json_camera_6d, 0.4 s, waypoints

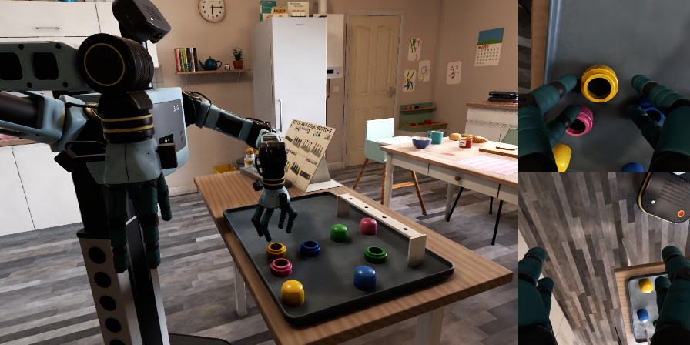R -155 85 435, 5 96 29, -16 -28 95, 112, tips 19 -66 131, 19 66 131, -19 66 131, -19 -66 131. L 46 164 884, 4 95 31, 81 -21 54, 54, tips 18 35 131, 19 -35 131, -19 -35 131, -19 35 131. Base. Camera 492, -5 -96 -29
{"right": {"position": [-0.155, 0.085, 0.435], "rotation": [-0.986, 0.093, -0.137, -0.158, -0.277, 0.948], "gripper": 0.112, "thumb": [0.019, -0.066, 0.131], "index": [0.019, 0.066, 0.131], "middle": [-0.019, 0.066, 0.131], "ring": [-0.019, -0.066, 0.131]}, "left": {"position": [0.046, 0.164, 0.884], "rotation": [-0.580, -0.227, 0.782, 0.813, -0.213, 0.541], "gripper": 0.054, "thumb": [0.018, 0.035, 0.131], "index": [0.019, -0.035, 0.131], "middle": [-0.019, -0.035, 0.131], "ring": [-0.019, 0.035, 0.131]}, "base": [0.000, 0.000, 0.000]}

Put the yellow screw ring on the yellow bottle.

{"right": {"position": [-0.155, 0.084, 0.435], "rotation": [-0.986, 0.095, -0.137, -0.158, -0.277, 0.948], "gripper": 0.112, "thumb": [0.019, -0.066, 0.131], "index": [0.019, 0.066, 0.131], "middle": [-0.019, 0.066, 0.131], "ring": [-0.019, -0.066, 0.131]}, "left": {"position": [0.048, 0.187, 0.876], "rotation": [-0.565, -0.214, 0.797, 0.823, -0.207, 0.529], "gripper": 0.055, "thumb": [0.018, 0.035, 0.131], "index": [0.019, -0.036, 0.131], "middle": [-0.019, -0.035, 0.131], "ring": [-0.019, 0.035, 0.131]}, "base": [0.000, 0.000, 0.000]}
